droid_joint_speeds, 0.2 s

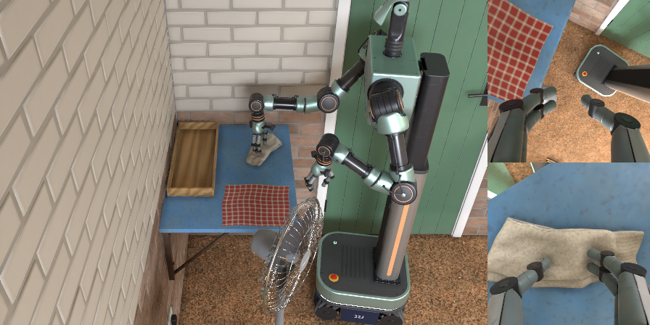R joints 33 -12 59 -6 -98 -68, 552 -119 848, -12 6 -99, 27 96 3, 55, tips 0 -36 146, 12 35 146, -12 35 147. L joints -25 17 143 25 -109 48, 276 227 941, 8 -15 -98, -87 -49 1, 36, tips 0 27 146, 12 -26 147, -12 -26 146. Torso joints 800. Base. Camera 306 1819 2322, 13 -77 -63, -99 -16 -1

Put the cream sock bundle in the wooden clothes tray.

[0.01, -0.02, -0.09, -0.06, 0.09, 0.02, 0.57, 0.000, 0.000, 0.000, 0.000, 0.000, 0.000, 0.000, 0.000, 0.000, 0.01, 0.00, -0.01, 0.00, 0.00, 0.00, 0.71, 0.000, 0.000, 0.000, 0.000, 0.000, 0.000, 0.000, 0.000, 0.000, 0.000, 0.000, 0.000, 0.00]
